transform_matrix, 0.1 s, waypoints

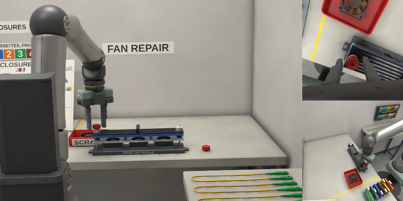R 465 -85 95, 0 0 -100, 47 -89 0, 42. Camera -1164 -250 501, 98 -1 -20, -2 -100 -2
matrix: 0.885 0.466 -0.001 0.465 0.466 -0.885 -0.002 -0.085 -0.002 0.002 -1.000 0.095; gripper: 0.042

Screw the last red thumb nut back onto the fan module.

matrix: 0.884 0.468 -0.001 0.465 0.468 -0.884 -0.002 -0.085 -0.002 0.002 -1.000 0.098
